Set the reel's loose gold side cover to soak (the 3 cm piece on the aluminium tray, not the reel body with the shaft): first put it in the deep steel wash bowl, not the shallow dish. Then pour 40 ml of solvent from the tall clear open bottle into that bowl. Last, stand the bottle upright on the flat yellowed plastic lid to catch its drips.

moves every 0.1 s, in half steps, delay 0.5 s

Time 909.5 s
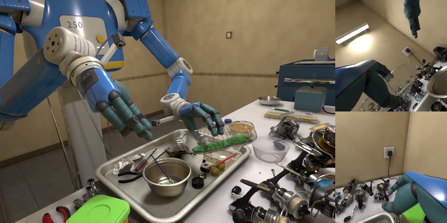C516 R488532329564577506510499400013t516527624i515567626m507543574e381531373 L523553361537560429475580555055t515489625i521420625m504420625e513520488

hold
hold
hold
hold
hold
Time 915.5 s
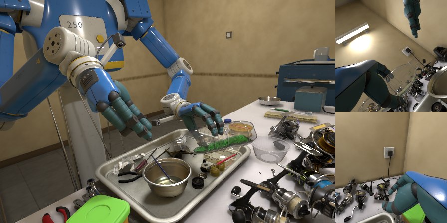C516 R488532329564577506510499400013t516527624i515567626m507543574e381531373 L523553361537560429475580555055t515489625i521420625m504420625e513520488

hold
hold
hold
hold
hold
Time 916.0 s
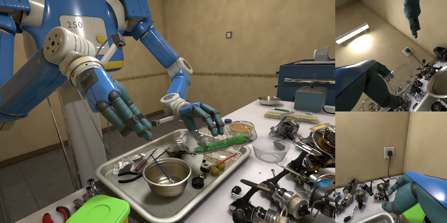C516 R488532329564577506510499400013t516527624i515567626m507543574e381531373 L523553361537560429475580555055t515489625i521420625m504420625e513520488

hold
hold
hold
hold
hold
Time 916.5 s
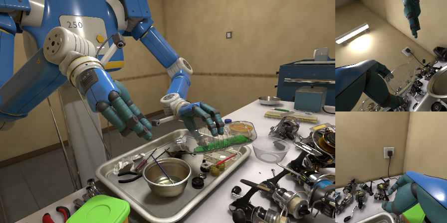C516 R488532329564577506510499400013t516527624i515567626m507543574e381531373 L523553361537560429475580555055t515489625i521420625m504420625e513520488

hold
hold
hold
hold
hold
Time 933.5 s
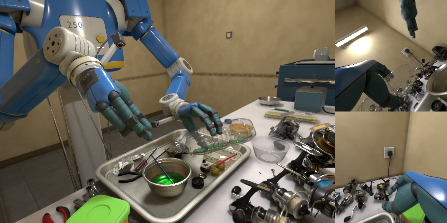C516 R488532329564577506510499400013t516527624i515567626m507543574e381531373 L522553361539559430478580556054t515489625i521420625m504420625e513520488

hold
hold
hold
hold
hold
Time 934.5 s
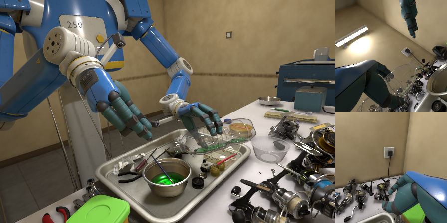C516 R488532329564577506510499400013t516527624i515567626m507543574e381531373 L522553361539559430478580556054t515489625i521420625m504420625e513520488

hold
hold
hold
hold
hold
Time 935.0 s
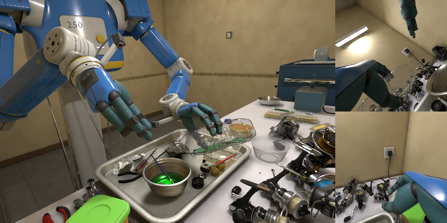C516 R488532329564577506510499400013t516527624i515567626m507543574e381531373 L522553361539559430478580556054t515489625i521420625m504420625e513520488

hold
hold
hold
hold
hold
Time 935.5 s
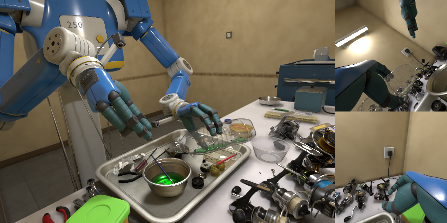C516 R488532329564577506510499400013t516527624i515567626m507543574e381531373 L522553361539559430478580556054t515489625i521420625m504420625e513520488

hold
hold
hold
hold
hold
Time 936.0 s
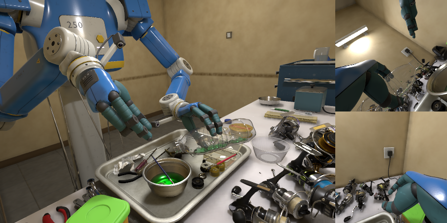C516 R488532329564577506510499400013t516527624i515567626m507543574e381531373 L522553361539559430478580556054t515489625i521420625m504420625e513520488

hold
hold
hold
hold
hold
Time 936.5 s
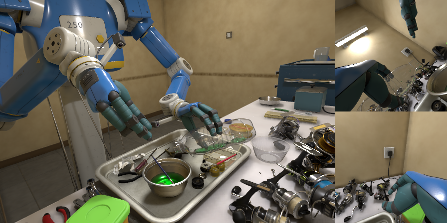C516 R488532329564577506510499400013t516527624i515567626m507543574e381531373 L522553361539559430478580556054t515489625i521420625m504420625e513520488

hold
hold
hold
hold
hold
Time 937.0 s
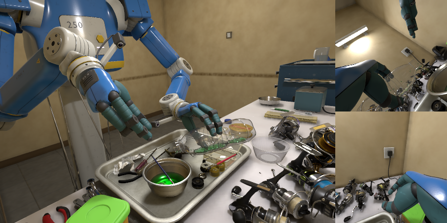C516 R488532329564577506510499400013t516527624i515567626m507543574e381531373 L522553361539559430478580556054t515489625i521420625m504420625e513520488

hold
hold
hold
hold
L498494501499500504500
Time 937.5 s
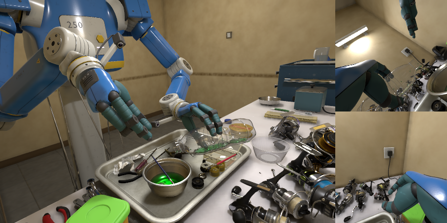C516 R488532329564577506510499400013t516527624i515567626m507543574e381531373 L522553361539559430478580556054t515489625i521420625m504420625e513520488

L499490502496500507500
L501484502492500515500
L501478502490500522500
L501470504488500529500
L502468506487500533500
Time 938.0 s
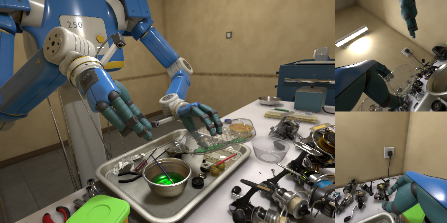C516 R488532329564577506510499400013t516527624i515567626m507543574e381531373 L522552361539560430477580555054t515489625i521420625m504420625e513520488

L505468517484500536500
L507468531482498537500
L514468554482496537500
L519470569481494535500
L523472583479494534500
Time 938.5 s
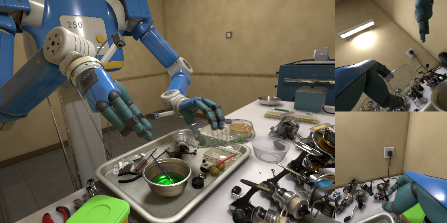C516 R488532329564577506510499400013t516527624i515567626m507543574e381531373 L522548362527560425462578549054t515489625i521420625m504420625e513520490

L523474589479494534500
L524472591479492534500
L523472589479492534500
L523474589479492534500
L523476589479492534500
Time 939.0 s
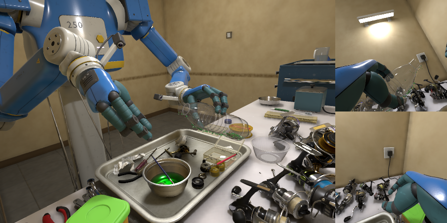C516 R488532329564577506510499400013t516527624i515567626m507543574e381531373 L526541374512554417438570536054t515489625i521420625m504420625e512518504

L523480589481492533500
L522484587479492534500
L522492585479492536500
L521498583479492536500e468470558
L521504582479492536500e468470552
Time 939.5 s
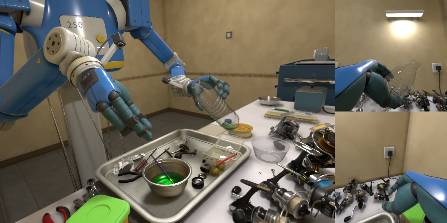C516 R488532329564577506510499400013t516527624i515567626m507543574e381531373 L531535393504543410420556522054t515489625i521420625m504420625e508514521

L521508582479492534500e468470547
L518510580479492534500
L518510580479492534500
L516514574482494531500
L516520566485494526500
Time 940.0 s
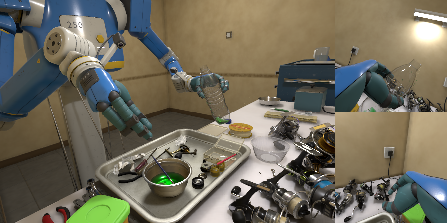C516 R488532330564577506510499400013t516527624i515567626m507543574e382531373 L537533416500526404405530508054t515489625i521420625m504420625e498504540

L512526553489496518500
L510528539493498511500
L506522525
L502514514499498502500
L498506507
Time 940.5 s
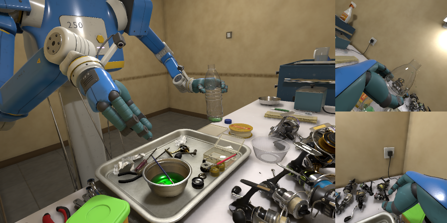C516 R488532330564577506510499400013t516527624i515567626m507543574e382531373 L541536432500513401400507501054t515489625i521420625m504420625e493498548

hold
hold
hold
hold
hold
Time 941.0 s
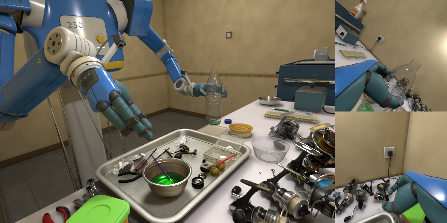C516 R489532330564577506510499400013t516527624i515567626m507543574e382531373 L544541440501508400400500499054t515489625i521420625m504420625e493495550

hold
hold
hold
hold
hold
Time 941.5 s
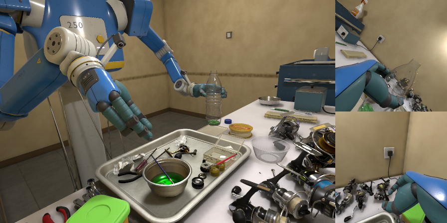C516 R488532330564577506510499400013t516527624i515567626m507543574e382531373 L544542440502508400400500498054t515489625i521420625m504420625e493495550

hold
hold
hold
hold
Lt502483498i500512499
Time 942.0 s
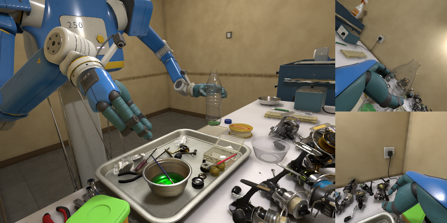C516 R488532330564577506510499400013t516527624i515567626m507543574e382531373 L544542440502508400400500498054t515489625i521420625m504420625e493495550

hold
hold
hold
hold
hold
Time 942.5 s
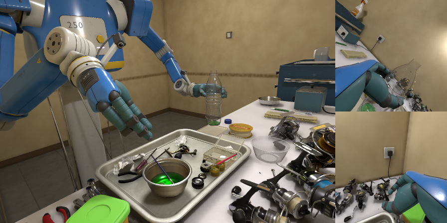C516 R488532330564577506510499400013t516527624i515567626m507543574e382531373 L544542440502508400400500498054t515489625i521420625m504420625e493495550

hold
hold
hold
hold
hold
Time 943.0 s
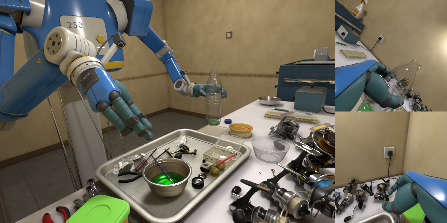C516 R488532330564577506510499400013t516527624i515567626m507543574e382531373 L544542440502508400400500498054t515489625i521420626m504420625e493495550

hold
hold
hold
hold
hold
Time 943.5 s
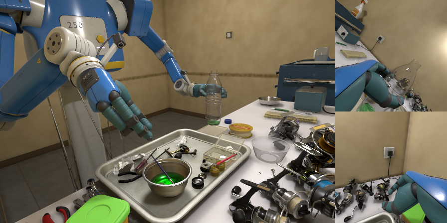C516 R488532330564577506510499400013t516527624i515567626m507543574e382531373 L544542440502508400400500498054t515489625i521420626m504420625e493495550

hold
hold
hold
hold
hold
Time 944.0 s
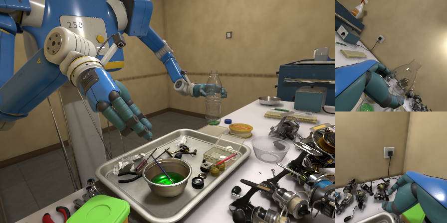C516 R488532330564577506510499400013t516527624i515567626m507543574e382531373 L544542440502508400400500498054t515489625i521420626m504420625e493495550

hold
hold
hold
hold
hold
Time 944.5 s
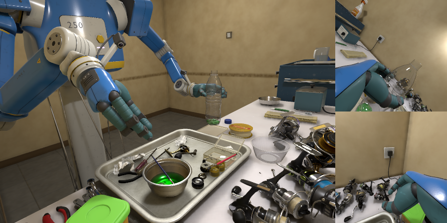C516 R488532330564577506510499400013t516527624i515567626m507543574e382531373 L544542440502508400400500498054t515489625i521420626m504420625e493495550

hold
hold
hold
hold
hold
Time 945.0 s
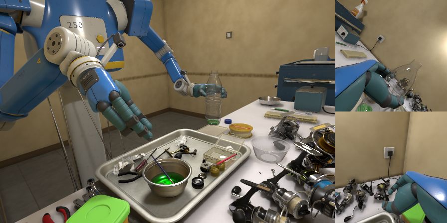C516 R488532330564577506510499400013t516527624i515567626m507543574e382531373 L544542440502508400400500498054t515489625i521420626m504420625e493495550

hold
hold
hold
hold
hold
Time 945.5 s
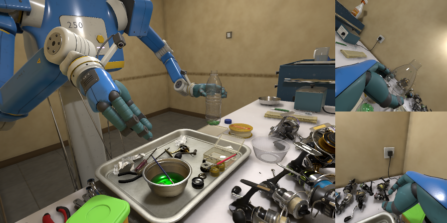C516 R488532330564577506510499400013t516527624i515567626m507543574e382531373 L544542440502508400400500498054t515489625i521420626m504420625e493495550

hold
hold
hold
hold
hold
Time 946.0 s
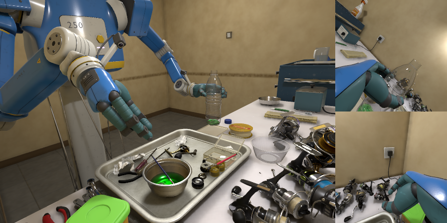C516 R488532330564577506510499400013t516527624i515567626m507543574e382531373 L544542440502508400400500498054t515489625i521420626m504420625e493495550

hold
hold
hold
hold
hold
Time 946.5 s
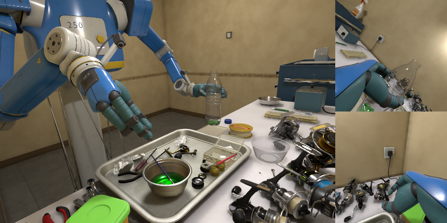C516 R488532330564577506510499400013t516527624i515567626m507543574e382531373 L544542440502508400400500498054t515489625i521420626m504420625e493495550

hold
hold
hold
hold
hold
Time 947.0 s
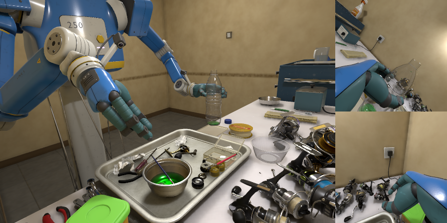C516 R488532330564577506510499400013t516527624i515567626m507543574e382531373 L544542440502508400400500498054t515489625i521420626m504420625e493495550

hold
hold
hold
hold
hold
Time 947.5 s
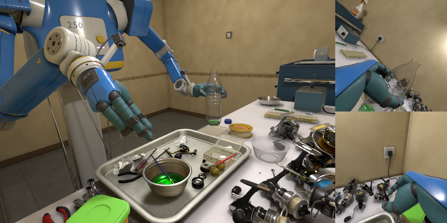C516 R488532330564577506510499400013t516527624i515567626m507543574e382531373 L544542440502508400400500498054t515489625i521420626m504420625e493495550

hold
hold
hold
hold
hold
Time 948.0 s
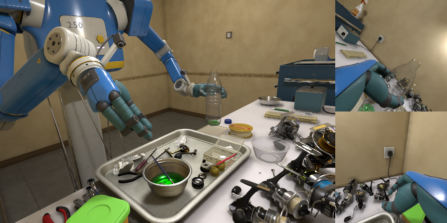C516 R488532330564577506510499400013t516527624i515567626m507543574e382531373 L544542440502508400400500498054t515489625i521420626m504420625e493495550

hold
hold
hold
hold
hold
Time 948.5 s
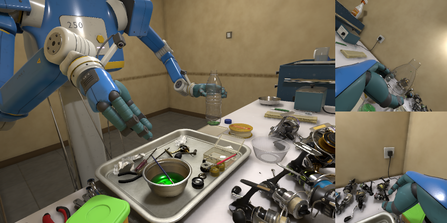C516 R488532330564577506510499400013t516527624i515567626m507543574e382531373 L544542440502508400400500498054t515489625i521420626m504420625e493495550

Lt500483498m501506499
hold
hold
hold
hold
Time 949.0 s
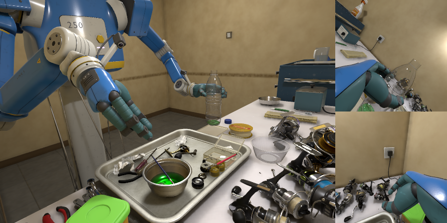C516 R488532330564577506510499400013t516527624i515567626m507543574e382531373 L544542440502508400400500498054t515489625i521420626m504420625e493495550

hold
hold
hold
hold
Lt502483498i499512498
